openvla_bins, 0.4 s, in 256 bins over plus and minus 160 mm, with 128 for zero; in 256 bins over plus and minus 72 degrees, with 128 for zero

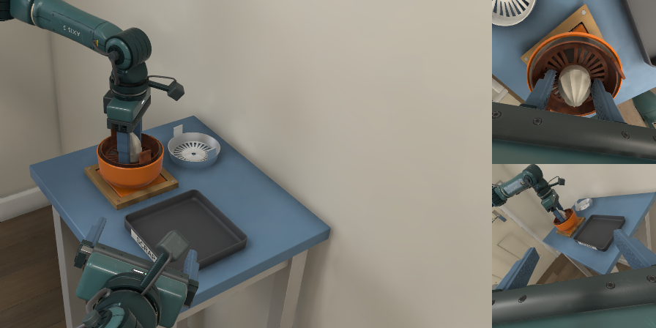R -126 101 765, -2 -34 94, 92 36 16, 110. L -223 -30 1178, -10 81 57, -18 55 -81, 54. Base. Camera 755, 9 -81 -58

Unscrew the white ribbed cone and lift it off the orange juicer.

128 128 128 128 128 128 255 128 128 128 128 128 128 32 128 128 128
